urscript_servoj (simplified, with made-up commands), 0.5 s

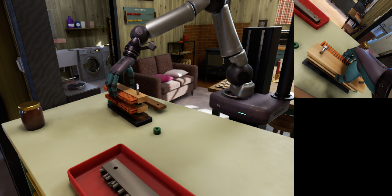R joints 42 24 19 88 19 39 -45, 583 -187 1059, 0 0 -100, 99 12 0, 67, tips 15 5 124, 21 88 126, 4 87 126, -12 85 121, -28 84 109. Torso joints 655. Base. Camera 916 449 1294, -54 -77 -35, -81 59 -4
servoj([0.7358, 0.4183, 0.3377, 1.5381, 0.3286, 0.6774, -0.7798])
rq_move(76)
set_thumb([0.015, 0.005, 0.124])
set_index([0.021, 0.088, 0.126])
set_middle([0.004, 0.087, 0.126])
set_ring([-0.012, 0.085, 0.121])
set_little([-0.028, 0.084, 0.109])
set_torso([0.655])
set_base([0.000, 0.000, 0.0000])

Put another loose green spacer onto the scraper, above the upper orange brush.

servoj([0.7485, 0.4015, 0.3225, 1.4583, 0.3187, 0.7759, -0.7608])
rq_move(38)
set_thumb([0.015, -0.003, 0.124])
set_index([0.021, 0.095, 0.126])
set_middle([0.004, 0.096, 0.126])
set_ring([-0.012, 0.095, 0.121])
set_little([-0.027, 0.097, 0.107])
set_base([0.000, 0.000, 0.0003])
